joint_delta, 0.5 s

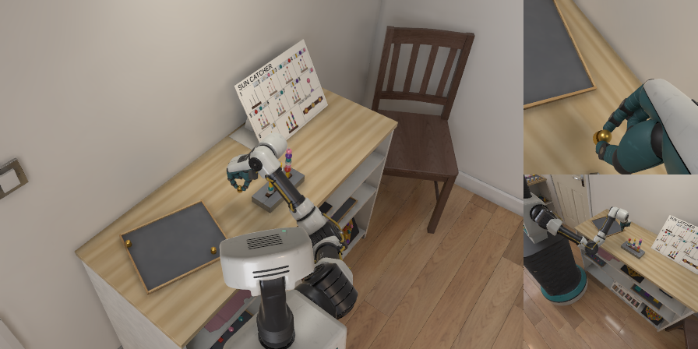R joints 39 42 100 55 -94 -11, 552 -399 927, 0 0 -100, 92 38 0, 4, tips 15 33 124, 16 59 125, 7 45 63, -10 43 56, -22 42 51. Torso joints 257. Base. Camera -227 303 2063, 48 -50 -72, -72 -70 0

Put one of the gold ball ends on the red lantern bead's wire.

R472673422656584460496t501509498i501491497m500500500r500500500l500500500 B500500500
